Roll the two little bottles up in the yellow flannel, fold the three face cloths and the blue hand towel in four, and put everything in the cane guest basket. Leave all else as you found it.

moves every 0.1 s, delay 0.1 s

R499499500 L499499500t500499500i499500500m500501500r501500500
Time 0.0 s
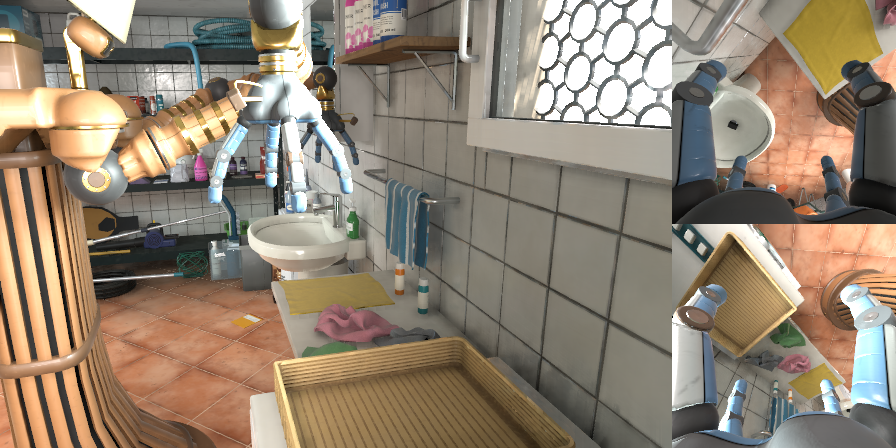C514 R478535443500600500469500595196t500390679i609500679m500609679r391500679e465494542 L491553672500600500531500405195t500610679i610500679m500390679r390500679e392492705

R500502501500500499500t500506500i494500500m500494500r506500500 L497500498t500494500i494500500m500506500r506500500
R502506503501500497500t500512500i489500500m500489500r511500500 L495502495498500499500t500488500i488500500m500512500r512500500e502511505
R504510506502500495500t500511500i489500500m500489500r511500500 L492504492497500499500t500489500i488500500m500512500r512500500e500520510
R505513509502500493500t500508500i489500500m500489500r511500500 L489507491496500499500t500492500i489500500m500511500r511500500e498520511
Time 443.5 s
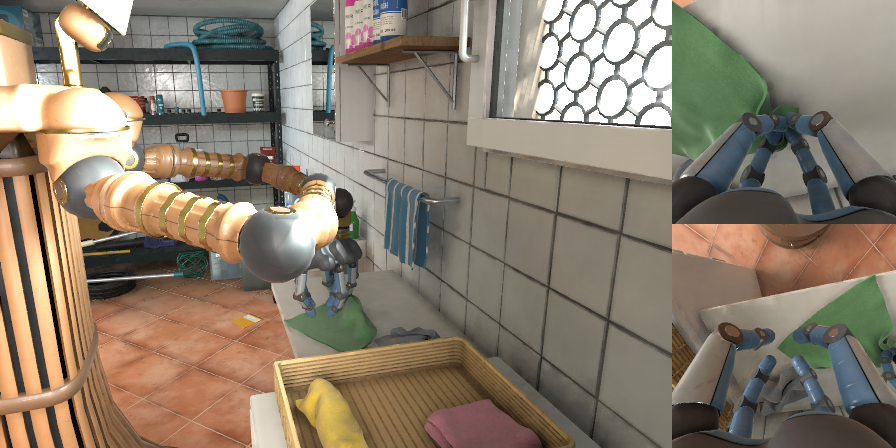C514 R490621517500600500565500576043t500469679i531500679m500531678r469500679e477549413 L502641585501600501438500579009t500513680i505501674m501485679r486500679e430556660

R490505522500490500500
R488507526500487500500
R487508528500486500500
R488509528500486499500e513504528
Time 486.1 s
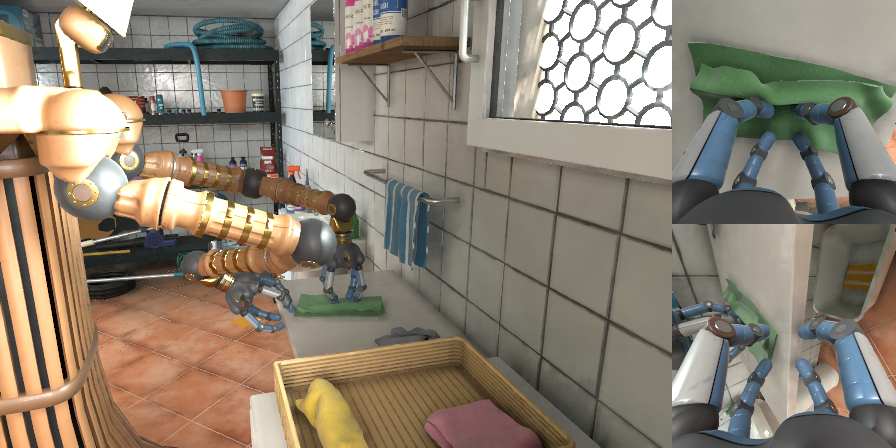C514 R459650571578559521441557557062t500459678i541500679m500541679r459500679e485576501 L503646589500600500445500417048t500534679i534501679m500467679r466500679e426569660

L497502500500495500500
Ri498498500
L498501499501499501500m499498501
hold
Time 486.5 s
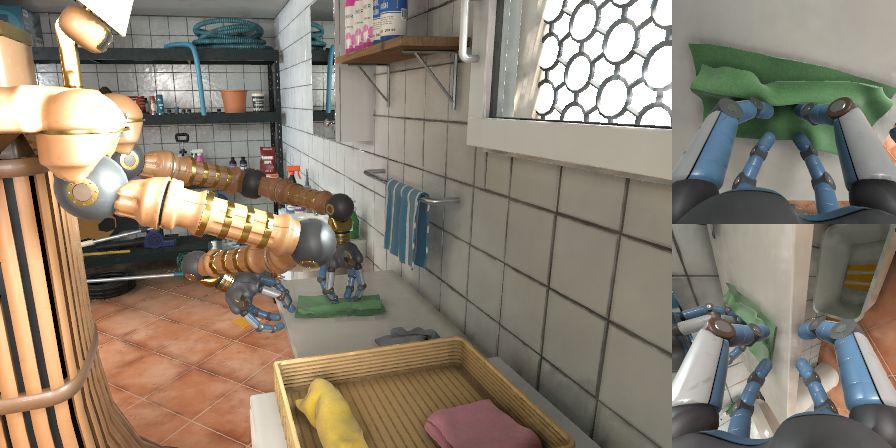C514 R459650571578559521441557557062t500459678i541500679m500541679r459500679e485576501 L503646590501600500450500414048t500534679i534500679m500466678r467500679e426569660

hold
L499502500500500500500r498500501
hold
L497501498500498500500
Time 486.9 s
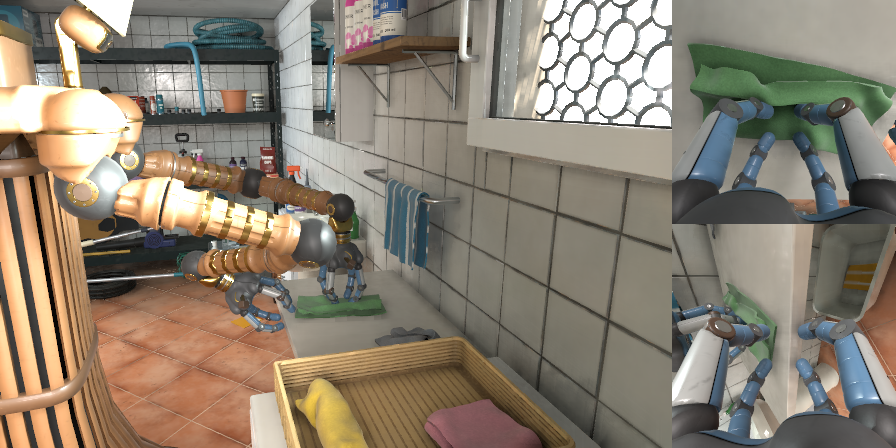C514 R459650571578559521441557557062t500459678i541500679m500541679r459500679e485576501 L503646589500600500450500413048t500534679i534500679m500466679r467500679e426569660

R500499499 L495502497500497500500m500498501
R499499499 L493502495500496500500
L492501494500494500500
L490502493500493501500i501501500
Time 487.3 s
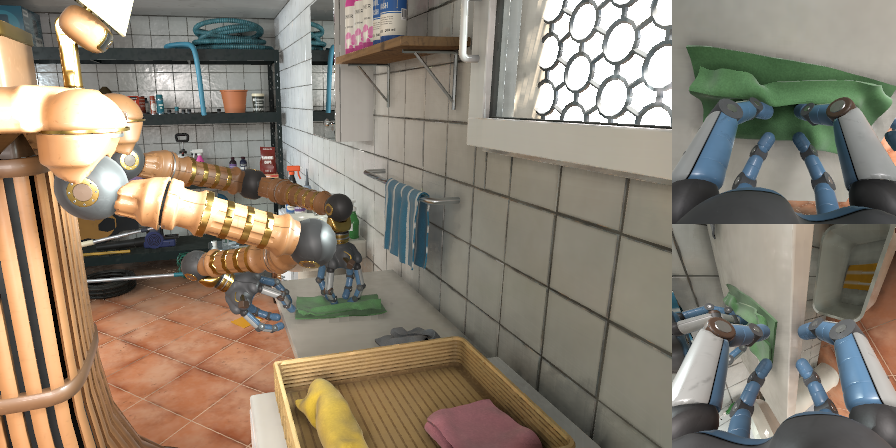C514 R459650571578559521441557557062t500459678i541500679m500541679r459500679e485576501 L501646589501600500453500412048t500533679i534499679m500466679r466499679e426570660

R498500499i499499499 L489502492500492501500r498501500
L489501493501492500500m500499500
L489502494501493500500t500502500r498502500
Ri501501500 L488502494500495501500e498502501
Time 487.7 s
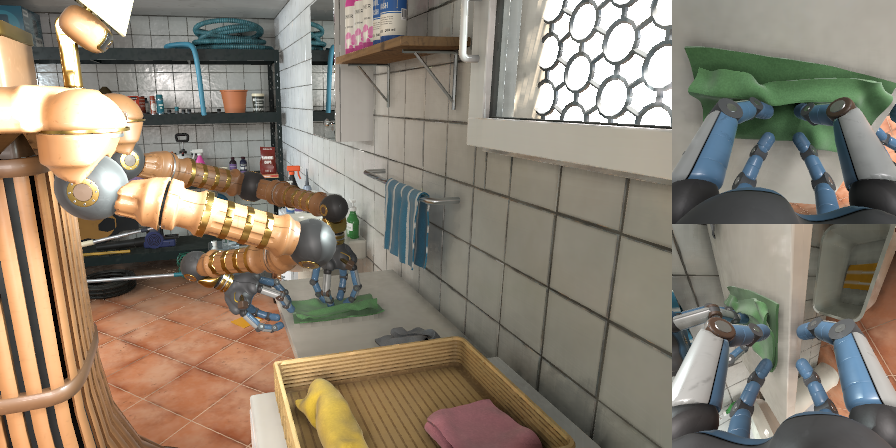C514 R459650571578559521441557557062t500459678i539499678m500541679r459500679e485576501 L497646586501600500465501406048t500533679i534500679m500466679r466500679e424572661

L487501495m500500501
L487501496r498501501
L488502496t500501500i500501500m500501500r499500500
L488502495t500497499i495500498m500505497r505500498
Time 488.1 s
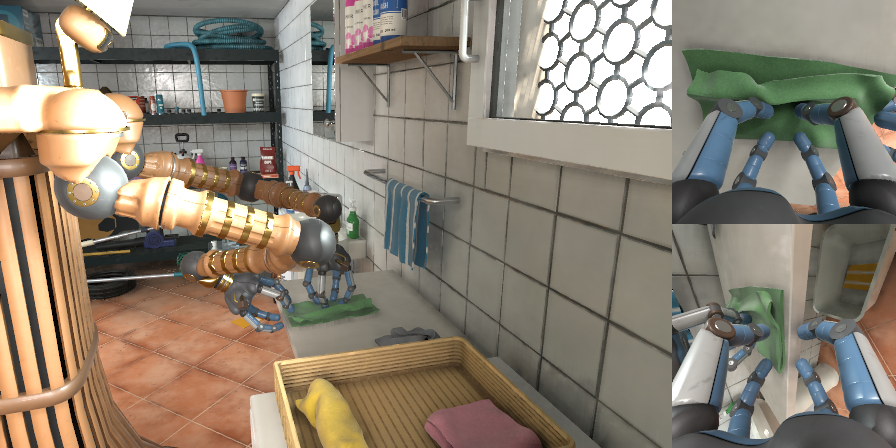C514 R459650571578559521441557557062t500459678i540499678m500541679r459500679e485576501 L493646584500600500468500405048t500534679i534500679m500466679r466501678e423572662

L487501495t500493497i490500496m500510495r510499496
L487501496t500492497i488500495m500511495r511499495
L488501497i492500497r508500497
L488500497t500499500i497500500m500503500r503500500
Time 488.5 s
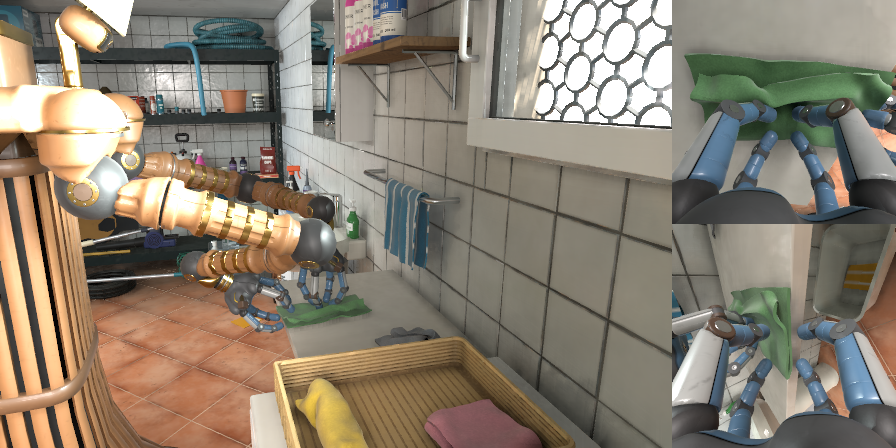C514 R459650571578559521441557557062t500459678i540499678m500541679r459500679e485576501 L488647583500600500468500405031t500527676i524500675m500476674r475500674e421574663

L488499496t500502502i502500502m500498502r498500502e498500502
L489500497i504500502m500496502r496500502e499499502
L491500497t500502502i504500502m500496502r496500502
L493500498m500497502r496500502
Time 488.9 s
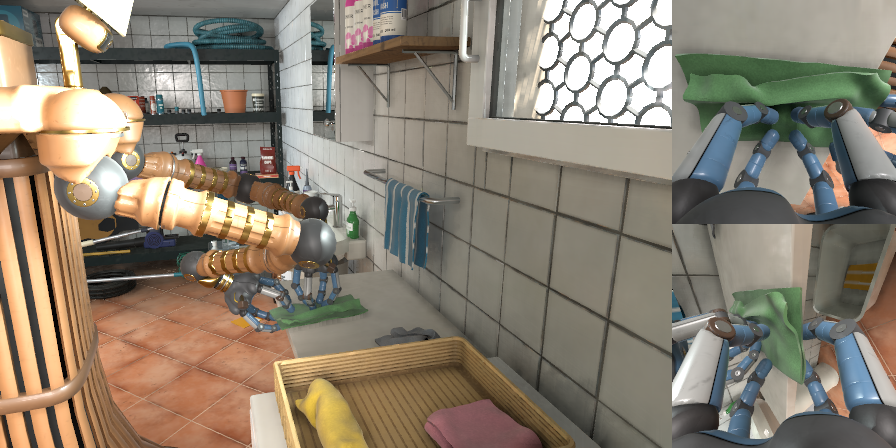C514 R459650571578559521441557557062t500459678i540499678m500541679r459500679e485576501 L483647582500600500468500405033t500527677i525500676m500475676r475500676e420574664

L495500498500500500500t500502501i503500502m500497502
Lr497500502
Lt500502501
Li502500501m499498501
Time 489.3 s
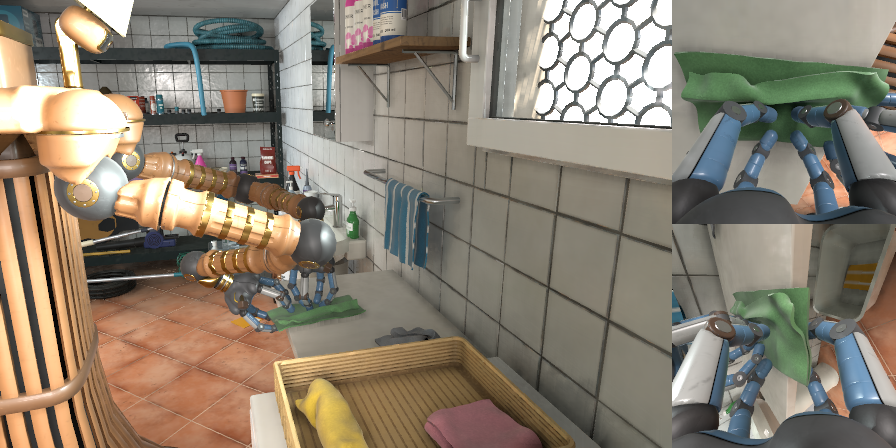C514 R459650571578559521441557557062t500459678i540499678m500541679r459500679e485576501 L482647581500600500468500405036t500528678i527500677m500473677r472500677e419574665

hold
R499499499t500502500i498501500m500498500r503500500 Li503500501
R499499498t500504500i496501500m500496500r505500500
R499499497m500496500
R499499496t500504500i496500500m500495500r505500500
R499499495t500504500i496500500m500495500r505500500 Lm500498501
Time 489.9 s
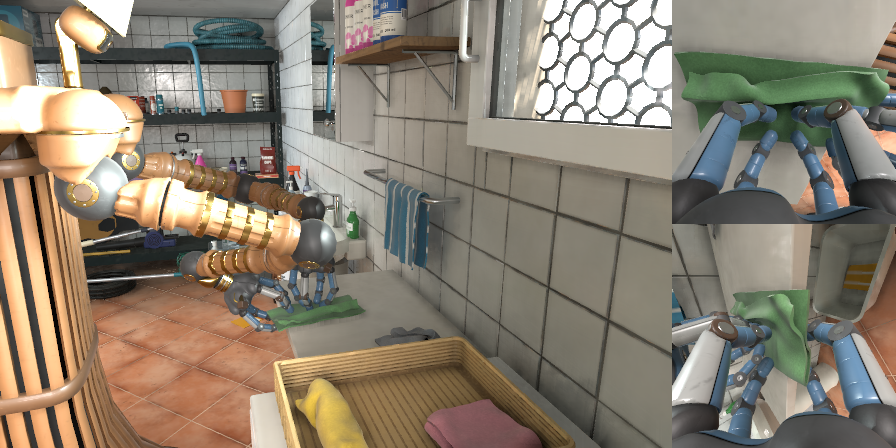C514 R459650570578559521441557557054t500463678i536500678m500537679r464500679e485576500 L482647581500600500468500405036t500528678i527500677m500473677r472500677e419574665

R498499496t500504500i496500500m500495500r505500500
R498499496t500504500i496500500m500495500r505500500 L499499499
R498500496t500504500i496500500m500495500r505500500 L499494499
R499500496t500504500i496500500m500495500r505500500 L499488499r498500501
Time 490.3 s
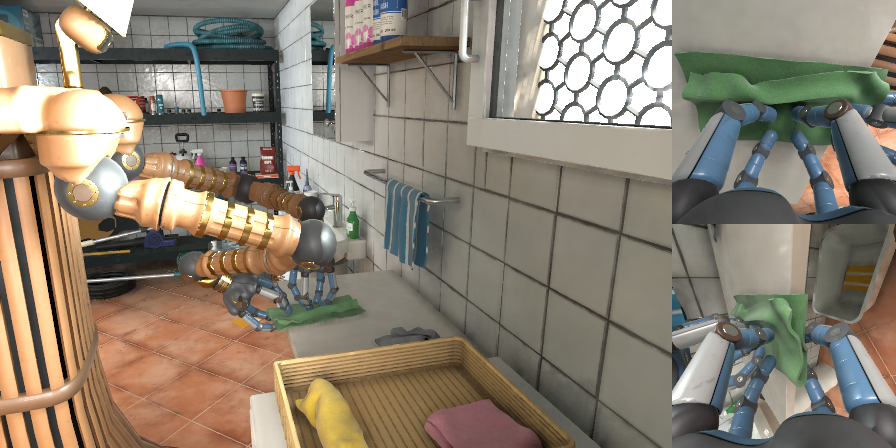C514 R458649569578559521441557557043t500469678i531500678m500531679r470500679e485576500 L481646581500600500468500405037t500529678i528500678m500472678r472500678e419574665

R499499496t500504500i496500500m500495500r505500500e500497500 L500484500
R498499496t500504500i496500500m500495500r505500500 L501483501t500504501i505500501m500495501r495500501
R498499496t500504500i496500500m500495500r505500500 L501483503
R498499496t500504501i496500501m500495500r506500500 L501484506
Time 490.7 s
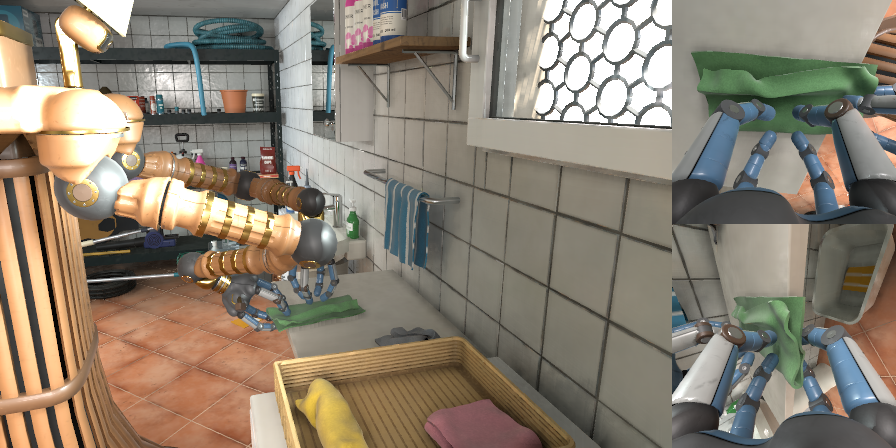C514 R458649567578559521441557557032t500474678i527500679m500525679r476500679e486575499 L482639582500600500468500405045t500532679i533500679m500468679r468500679e420571666

R499499496t500504501i496500501m500494500r506500500e501497500 L502484510e498489505
R499499496t500505500i495500500m500494500r506500500e501495502 L502483514t500501500e496488507
R498499496t500506499i494500499m500494499r506500499e501495502 L501483519e493489510
R498499496t500506499i494500499m500494499r507500499e501495502 L500484522
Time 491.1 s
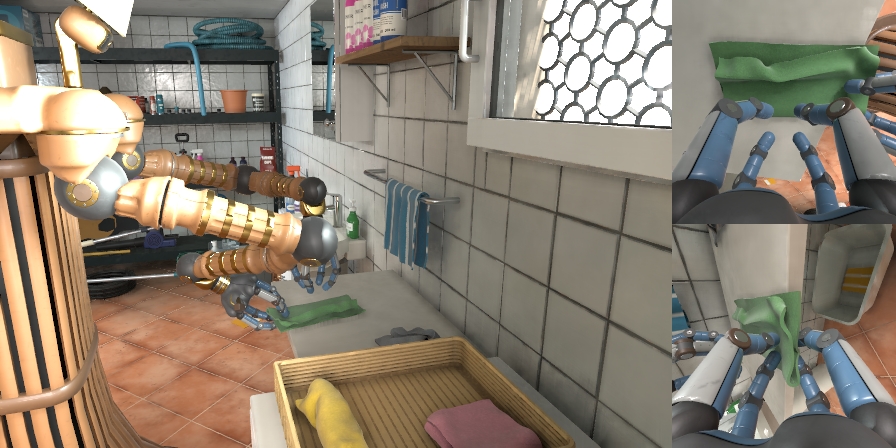C514 R457649566578559521441557557020t500480679i522500679m500519679r481500680e486574500 L483632589500600500468500405047t500534679i534500679m500466679r466500679e417566670

R499499496t500505500i494500500m500494500r507500499e501495501 L499484525
R499499496t500505500i495500500m499494500r508501499e501494501 L499484529
R499499496t500506500i493500499m499492499r509501498e501494501 L498485531
R499499497t500507499i492500499m499491498r504501498e501496500 L498487532
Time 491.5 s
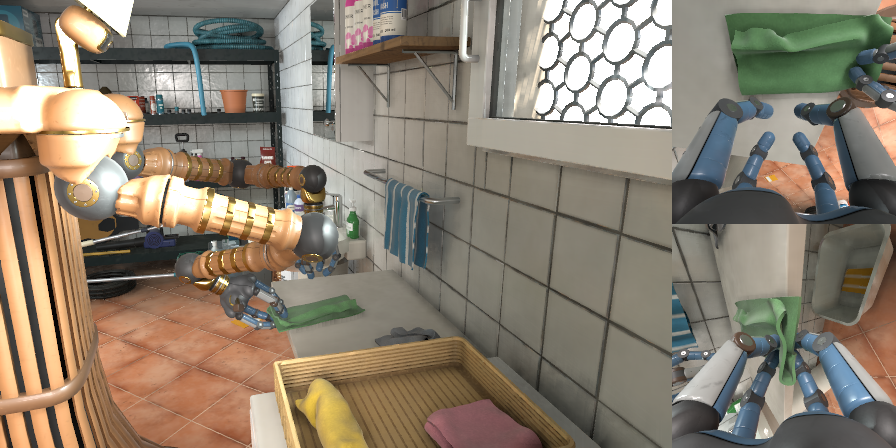C514 R457649565578559521441557557015t500483680i519500680m501517681r483499682e486572501 L483626600500600500468500405048t500534679i534500679m500466679r466500679e413563675

Rt500504498i495500498m499493497r508501497 L498492531
Rt500510495i486499493m499485492r517501492 L498497529
Rt500516491i478499488m499477487r525502487 L497499526
Rt500519489i474500484m498473483r529502482 L497499522
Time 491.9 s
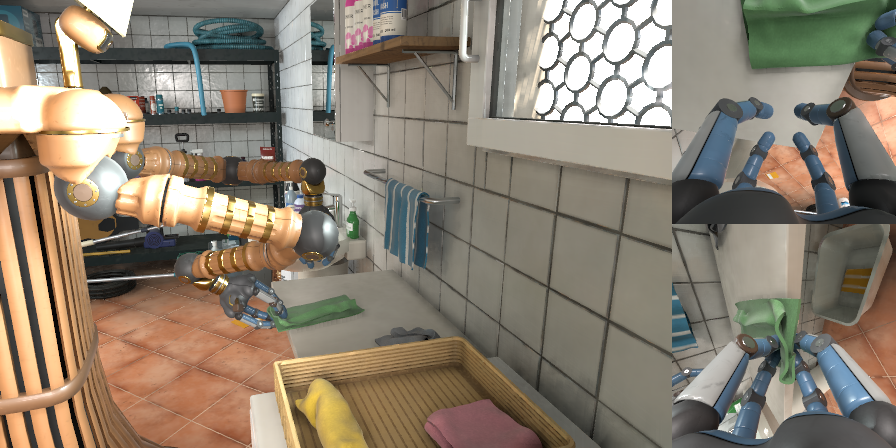C514 R457649565578559521441557557010t500485680i517501681m502514681r486497681e486571501 L482623615500600499468500405048t500534679i534500679m500466679r466500679e402561682

R500500498r528503483 L498499515
Rm498474484 L499499509e496497503
L499499504
hold
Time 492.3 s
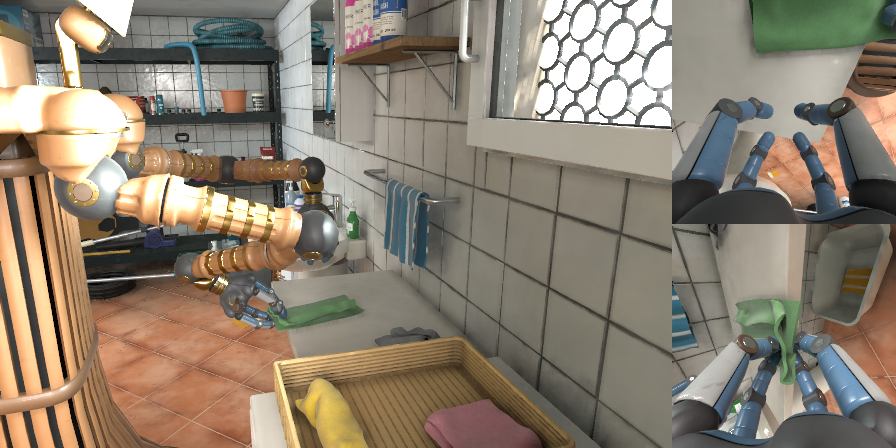C514 R457649564578559521441557557009t500486680i516500680m502514681r487496681e487571501 L481623620500600500468500405048t500534679i534500679m500466679r466500679e399560684

hold
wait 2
R501495499500500501500
R503488500500500502500
R505481500499500503500
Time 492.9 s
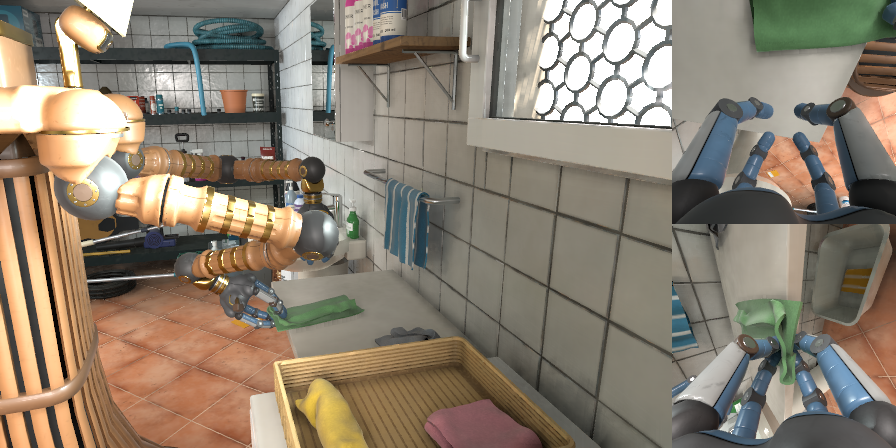C514 R458647564577560521441557557009t500486680i516501680m502514681r488496681e487570500 L481623620500600500468500405048t500534679i534500679m500466679r466500679e399560684

R507476501499500504500
R509472501499500505500
R511469501499501506500e510472481
R512467500499501506500e510458486
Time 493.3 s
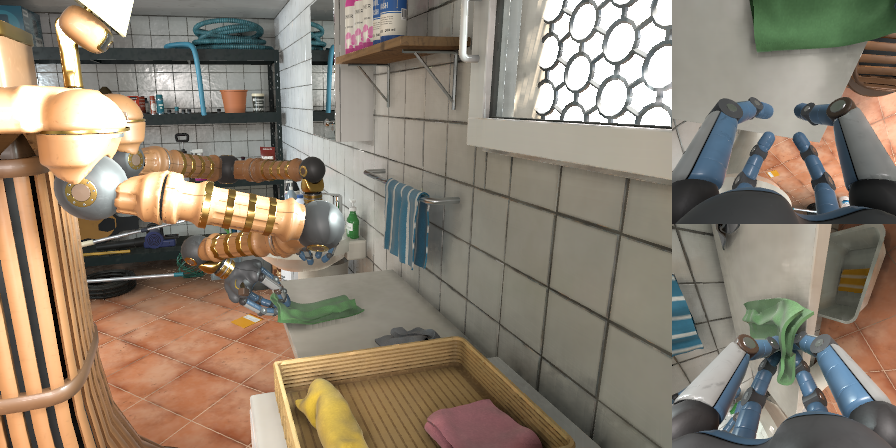C514 R461638565574564520437554556009t500486680i516501680m502514681r488496681e490563495 L481623620500600500468500405048t500534679i534500679m500466679r466500679e399560684

R513466501498502507500e509442492
R514465500498505508500e506437493
R516463499499507508500r525504484e502437489
R518462498499508508500e501452480
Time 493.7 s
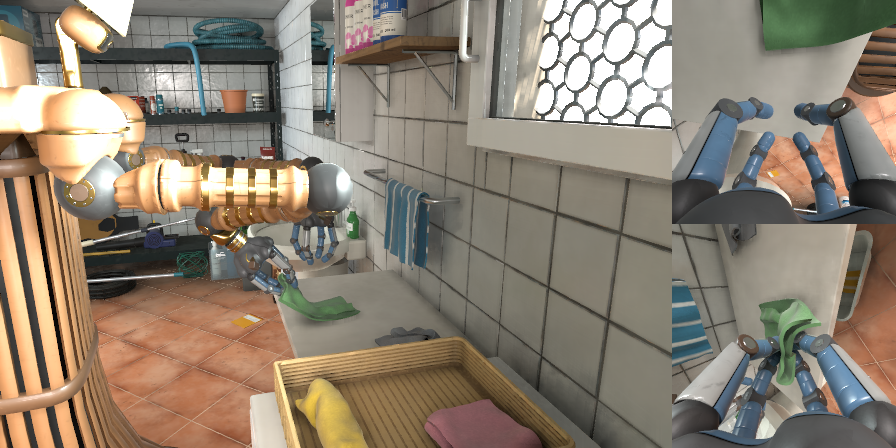C514 R467622565566573515434548558008t500486680i517501680m502514681r488496680e494534489 L481623620500600500468500405048t500534679i534500679m500466679r466500679e399560684

R519462496499509508500e502469471
R519465494499509509500e501479469 L500500498
R518467493499509508500e500483473
R514470492500509507500e499487477
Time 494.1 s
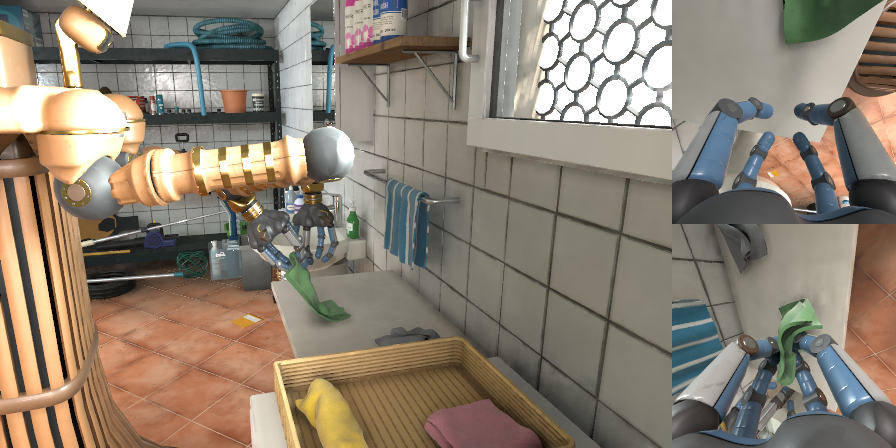C514 R474608564559580506436541565008t500486679i517500680m503514681r489496680e494524480 L481623620500600500468500405048t500534679i534500679m500466679r466500679e399560684

R511473489500511507500e498487481
R511475486501514506500e495474483
R510476483502516506500e494473482
R510477480502517506500i475500485e495483479
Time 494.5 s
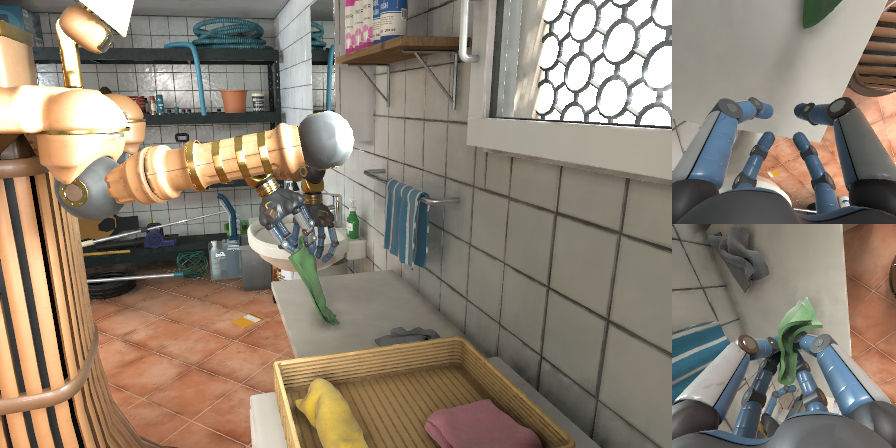C514 R480596559550586497444535576008t500487679i517500680m503514681r489496680e493515471 L481623620500600500468500405048t500534679i534500679m500466679r466500679e399560684

R511478477501517505500
R512480474501517505500
R512481473502517506500
R512483472502517506500
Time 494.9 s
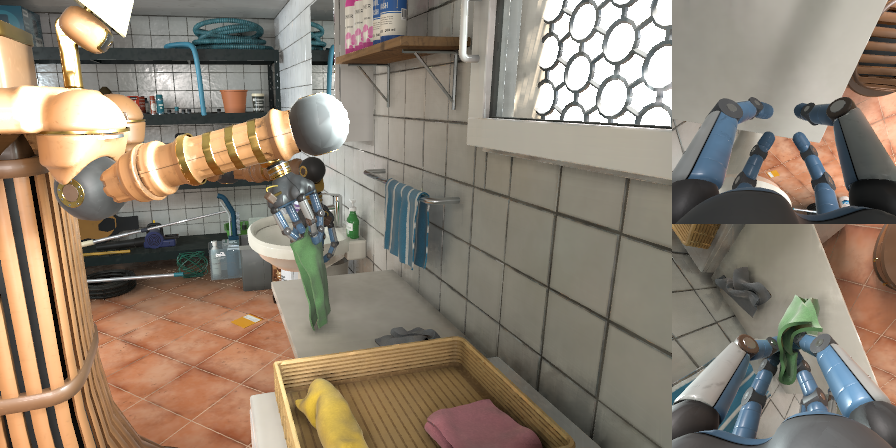C514 R485586548539591487466527590008t500487679i517500681m504514681r489497680e490510457 L481623620500600500468500405048t500534679i534500679m500466679r466500679e399560684

R511485470502517505500e494497471
R511487470501517505500e494498471
R511489470501516505500e493499472
R510491469502516504500
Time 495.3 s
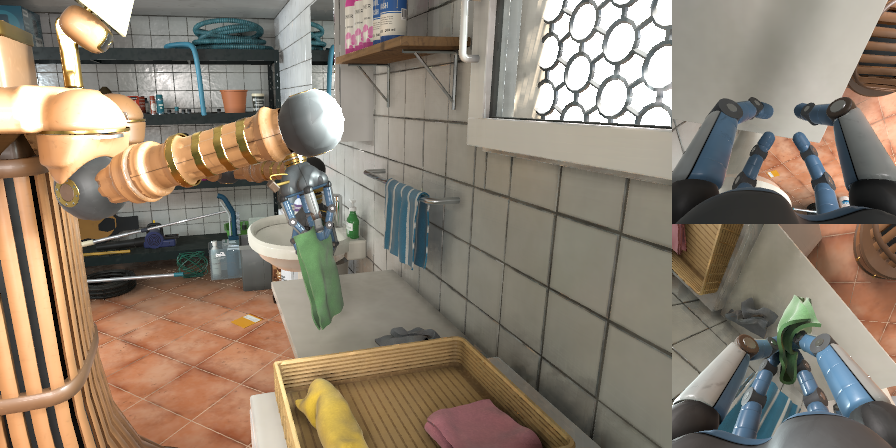C514 R490580535527594482488522597008t500487679i517499681m504514681r489497680e487509444 L481623620500600500468500405048t500534679i534500679m500466679r466500679e399560684

R509492467502516503500
R508493465502515502500
R508494464503515502500e486499466
R508494462503515502500e479484465
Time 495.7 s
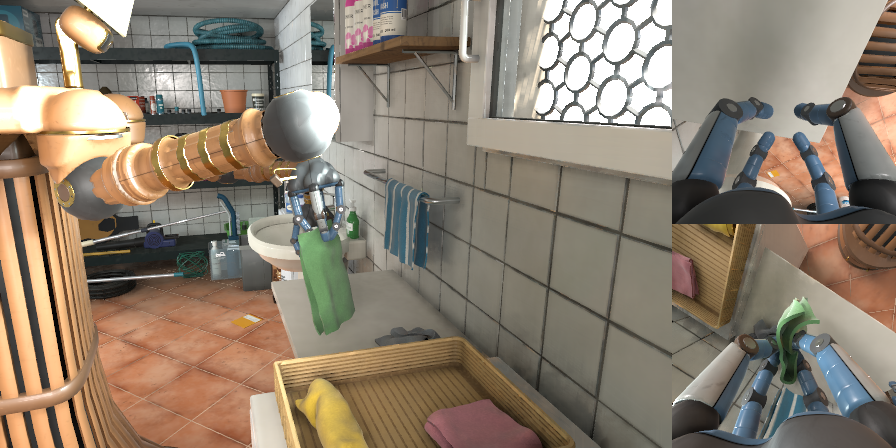C514 R494577520518596480510518598008t500487679i517499681m505514681r490497680e482509428 L481623620500600500468500405048t500534679i534500679m500466679r466500679e399560684

R508494461502515502500e476480466
R507495461502515502500e478492467
R508495461502514502500e480502466
R509496462502514502500e482506469
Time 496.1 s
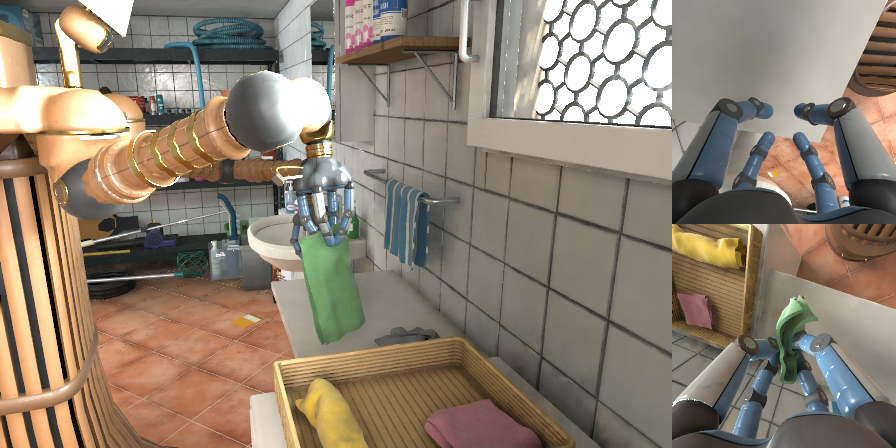C514 R497575505512597481529515594008t500487679i517499681m506514681r490498680e473503416 L481623620500600500468500405048t500534679i534500679m500466679r466500679e399560684

R508497463502515501500e482506472
R508498465502513501500e482506474
R508499467502509501500e482506476
R509501469502505501500e484510478
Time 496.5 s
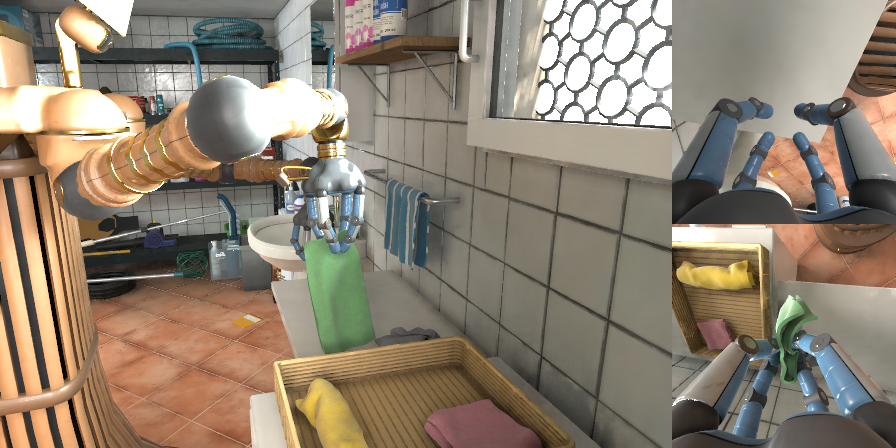C514 R502574487505598483549512586008t500487679i518499681m506514681r490498680e462506399 L481623620500600500468500405048t500534679i534500679m500466679r466500679e399560684

R509503470502501501500e484511479
R508505470502500501500t500516491e484511480
R508506471502500500500e485512482
R508507472502500500500e485514482
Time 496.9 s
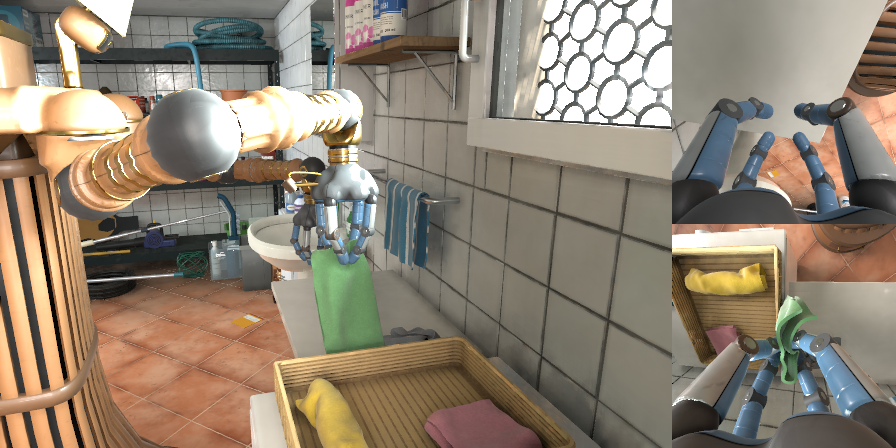C514 R506576474503599487551510585008t500487679i518499681m506514681r490498679e454511390 L481623620500600500468500405048t500534679i534500679m500466679r466500679e399560684

R507507472502500500500e486513485
R507508473502500500500e486512486
R507508474502500500500e487512487
R507509474503500501500e488514488
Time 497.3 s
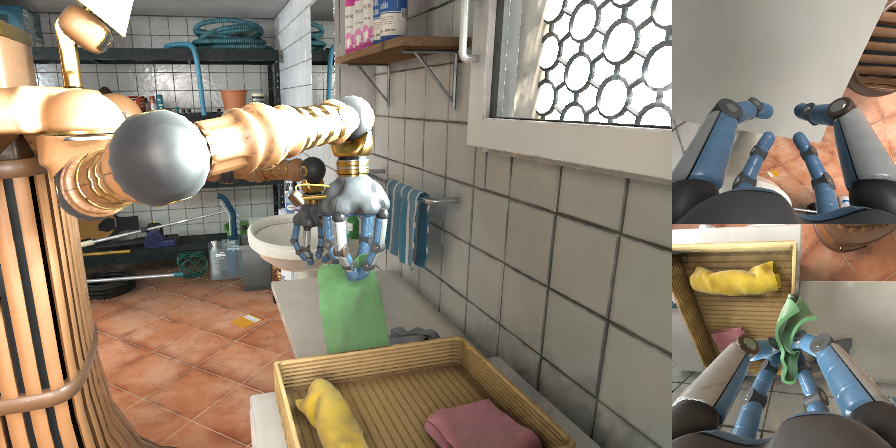C514 R509579463502600491551507586008t500487679i518499681m506514681r490498679e448516384 L481623620500600500468500405048t500534679i534500679m500466679r466500679e399560684

R507510474503500501500e488513489
R507511475503500500500
R506512476503501500500
R506513476504501501500
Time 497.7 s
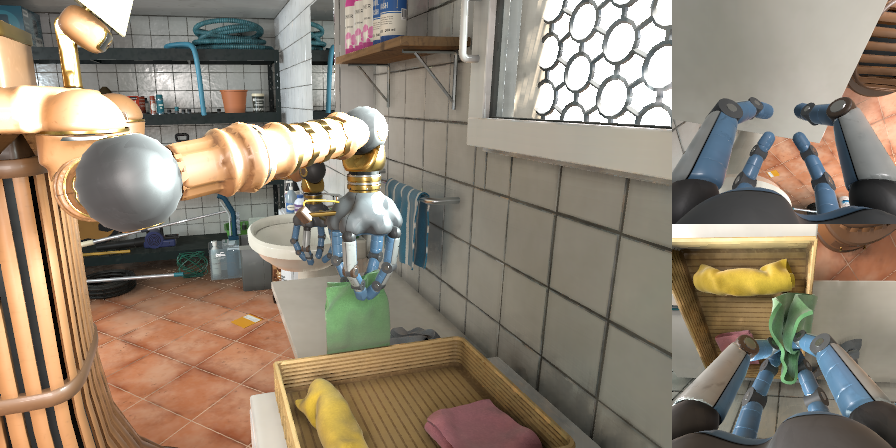C514 R513584451501600496551503586008t500487679i518499681m506514681r490498679e441522378 L481623620500600500468500405048t500534679i534500679m500466679r466500679e399560684

R506514477504500501500
R506514477503500500500e490513493
R506515478503500500500
R505514479503500501500
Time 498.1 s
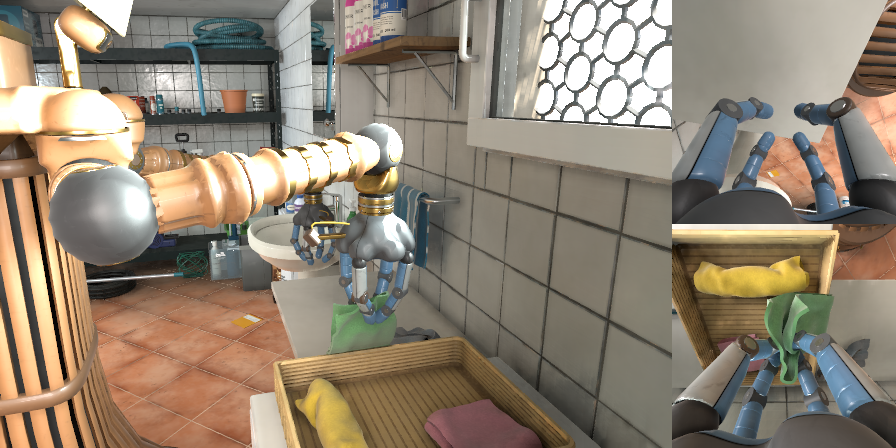C514 R517592439499600502551499586008t500487679i518499681m506514681r490498679e435531373 L482623620500600500468500405048t500534679i534500679m500466679r466500679e399560684

R505514479503500501500
R505515479503500500500
R505516480503500500500e493512496
R505516480502500500500
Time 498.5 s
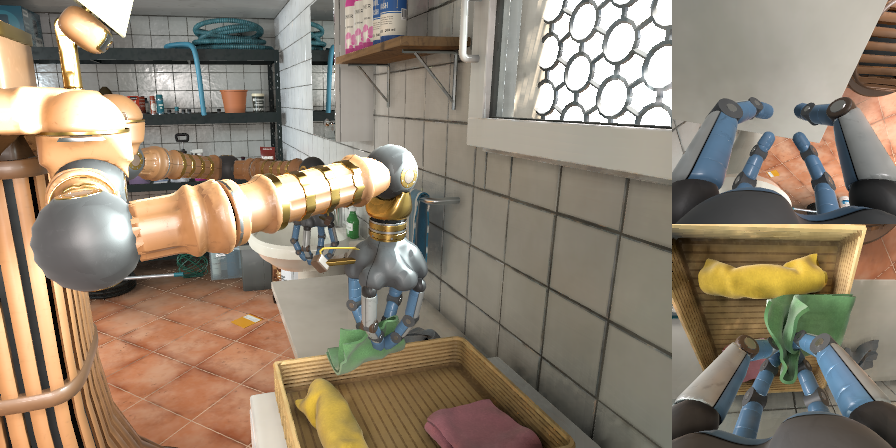C514 R520599430498600508551494586008t500487679i518499681m506514681r490498679e431537371 L481623620500600500468500405048t500534679i534500679m500466679r466500679e399560684

R505515480502500500500
R505516481502501500500
R505515482502501500500
R504515483502500500500
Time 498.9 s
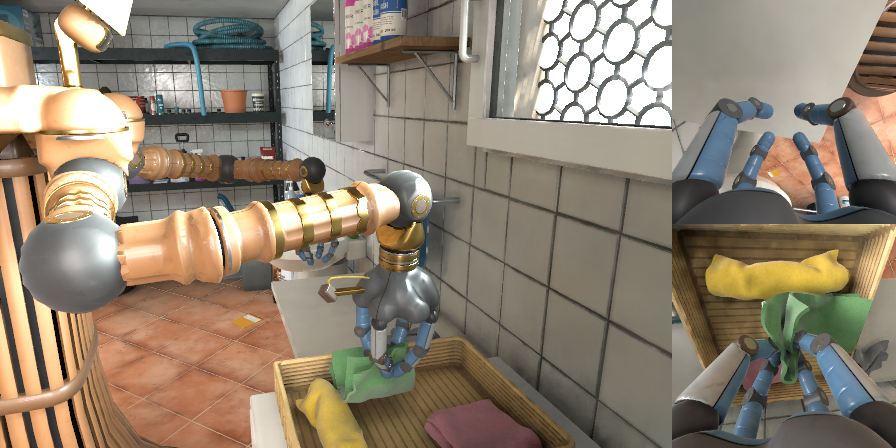C514 R522607421497599512551492585008t500487679i518499681m506515681r490498679e429543370 L481623620500600500468500405048t500534679i534500679m500466679r466500679e399560684

R504515483501500500500
R503516484e501508501
R503517485e501507501
R503515485
